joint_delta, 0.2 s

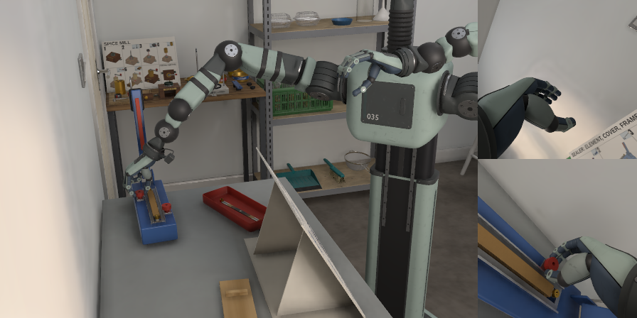R joints 129 53 3 75 27 1 -19, 509 -601 80, 0 0 -100, 68 -73 0, 18, tips 11 23 104, 20 55 105, 5 54 104, -8 34 52. L joints 154 45 63 137 23 30 -33, 434 2 452, 59 -50 -64, -49 41 -77, 49, tips 12 -8 104, 17 -70 105, 4 -70 105, -11 -71 102. Torso joints 740. Base. Camera 1567 433 755, -78 -50 -37, -53 85 -4

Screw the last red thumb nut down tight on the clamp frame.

R405420581424684478752485t504519493i498491497m500492497r500500498 L500498500500500500500501t500500500i500500500m500500500r500500500 B500500500
